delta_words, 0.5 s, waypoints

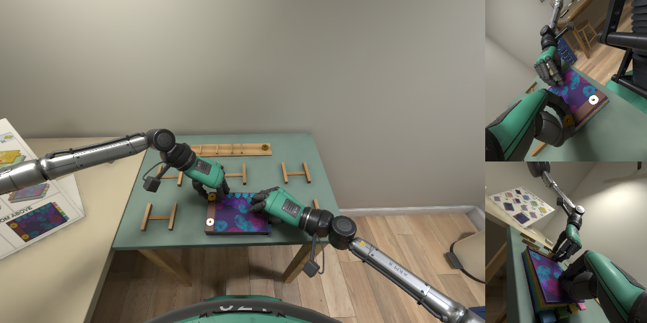R 35 528 265, -55 76 35, -65 -65 39, 0, tips 14 49 122, 23 53 127, 3 51 126, -13 47 122, -27 49 109. L -88 520 302, -1 100 0, -99 -1 16, 15, tips 16 -31 124, 24 -62 125, 6 -61 125, -10 -42 58, -22 -41 53. Base. Head 0 48. Camera 566, 0 77 64, 100 0 0

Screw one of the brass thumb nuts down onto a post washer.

R right 1 down 9 tipnear 1t501499500i498491497m501495498r500500500l500500500 L right 3 up 1 near 2 tipnear 1 cw 64 close 15t499479492i497511496m500509496r500499498l500499498 B500500500 E499500
